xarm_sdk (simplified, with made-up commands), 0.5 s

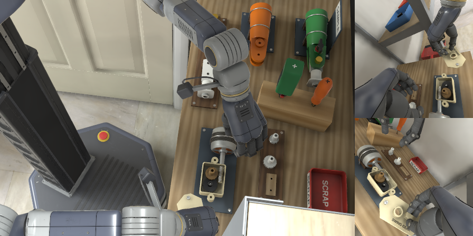R 440 -88 920, 0 1 -100, 77 64 0, 7, tips 15 34 124, 24 56 125, 6 57 125, -10 43 56, -22 42 51. L 435 107 988, 0 0 -100, -81 59 0, 34, tips 15 -23 124, 21 -72 125, 4 -71 125, -13 -72 122, -27 -75 110. Base. Camera 484 -277 1935, -18 36 -91, 89 46 1
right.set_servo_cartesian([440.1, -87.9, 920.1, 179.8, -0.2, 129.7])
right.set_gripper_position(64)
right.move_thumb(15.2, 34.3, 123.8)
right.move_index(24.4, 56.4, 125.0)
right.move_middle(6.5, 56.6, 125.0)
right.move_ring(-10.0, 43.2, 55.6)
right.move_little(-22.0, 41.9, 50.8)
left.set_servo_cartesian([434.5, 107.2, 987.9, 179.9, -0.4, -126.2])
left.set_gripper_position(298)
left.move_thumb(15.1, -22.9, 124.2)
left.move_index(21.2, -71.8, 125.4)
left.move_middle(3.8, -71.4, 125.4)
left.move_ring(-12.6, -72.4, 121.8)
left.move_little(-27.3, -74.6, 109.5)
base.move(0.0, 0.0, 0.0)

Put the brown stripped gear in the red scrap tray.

right.set_servo_cartesian([440.2, -92.0, 919.9, 179.9, -0.2, 130.0])
right.set_gripper_position(0)
right.move_thumb(17.1, 48.8, 119.0)
right.move_index(22.6, 48.6, 122.1)
right.move_middle(5.9, 49.5, 121.9)
right.move_ring(-10.1, 42.6, 55.8)
right.move_little(-21.7, 42.0, 50.9)
left.set_servo_cartesian([419.9, 52.2, 920.5, 180.0, -0.1, -114.8])
left.set_gripper_position(303)
left.move_thumb(14.7, -21.6, 124.3)
left.move_index(21.2, -71.7, 125.4)
left.move_middle(3.6, -70.8, 124.7)
left.move_ring(-12.6, -72.3, 121.9)
left.move_little(-27.3, -74.5, 109.5)
